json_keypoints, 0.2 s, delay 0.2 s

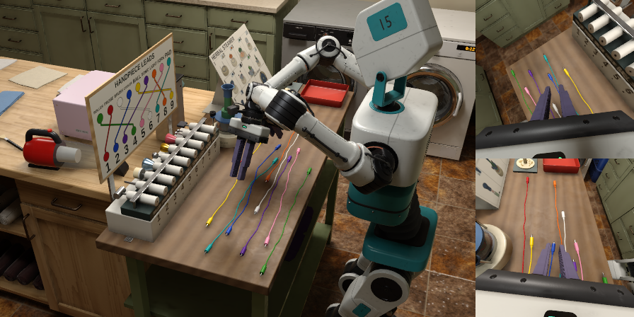R 481 -178 79, -7 -58 -82, -99 12 0, 21. L 450 235 162, 6 46 -89, 94 -32 -10, 21. Base. Camera -130 1475 1119, 35 -76 -55, -91 -42 0
{"right": {"points": [488.6, -109.0, 176.7, 501.0, -180.4, 78.9, 460.2, -175.6, 78.9]}, "left": {"points": [442.8, 180.7, 268.6, 469.0, 228.9, 159.9, 430.3, 241.9, 164.1]}, "base": [0.0, 0.0, 0.000]}

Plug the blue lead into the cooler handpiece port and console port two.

{"right": {"points": [488.4, -113.1, 168.0, 500.8, -184.1, 69.8, 460.1, -179.4, 69.9]}, "left": {"points": [448.2, 210.1, 216.3, 467.5, 274.5, 114.8, 426.6, 276.0, 116.3]}}
